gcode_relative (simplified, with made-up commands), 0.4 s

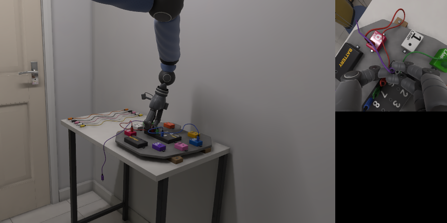R 725 -480 874, -15 23 -96, 98 16 -11, 0, tips 0 -12 157, 15 11 159, -15 -1 156. Base. Camera -452 -1096 1335, 88 39 -27, 42 -90 6

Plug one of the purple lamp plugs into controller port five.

G91 G1 X-0.4 Y1.7 Z6.2
M100 (thumb) 0.0 1.7 -0.9
M100 (index) 0.0 -1.2 -0.2
